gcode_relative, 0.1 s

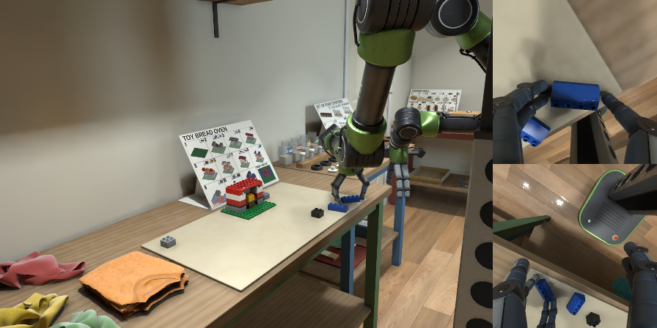R 202 -241 895, 0 0 -100, -60 80 0, 126, tips 0 -75 146, 12 75 147, -12 74 147. L 363 -242 826, 1 1 -100, -67 -74 -1, 75, tips 0 46 146, 12 -45 147, -12 -45 147. Base. Camera -192 996 1317, 62 -74 -26, -77 -63 -4

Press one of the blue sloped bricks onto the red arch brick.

T2 G91 G1 X0.0 Y0.0 Z0.0 A0.0 B0.0 C0.0 S65.6
T2 M100 (thumb) 0.0 -2.6 0.0
T2 M100 (index) 0.0 2.6 0.0
T2 M100 (middle) 0.0 2.7 0.0
